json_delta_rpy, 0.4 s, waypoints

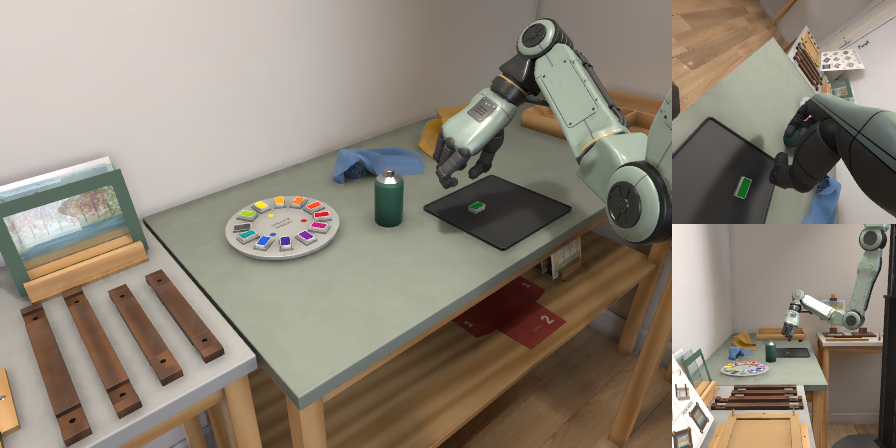R 466 -170 93, 25 -11 -96, 31 95 -3, 17, tips 22 31 129, 23 82 131, 8 52 89, -13 49 79. Base. Camera 84 601 530, 57 -63 -53, -76 -65 -5

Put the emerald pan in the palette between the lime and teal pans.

{"arm": {"position": {"x": -6.8, "y": -59.1, "z": -54.8}, "rotation": {"roll": -1.8, "pitch": -2.8, "yaw": -0.2}, "thumb": {"thumb_x": 0.0, "thumb_y": -0.7, "thumb_z": 0.0}, "index": {"index_x": -0.8, "index_y": 0.3, "index_z": -0.1}, "middle": {"middle_x": 0.0, "middle_y": 0.0, "middle_z": 0.1}, "ring": {"ring_x": 0.0, "ring_y": 0.0, "ring_z": 0.1}}, "base": {"forward": -0.2, "left": 0.0, "turn_left": 0.0}}
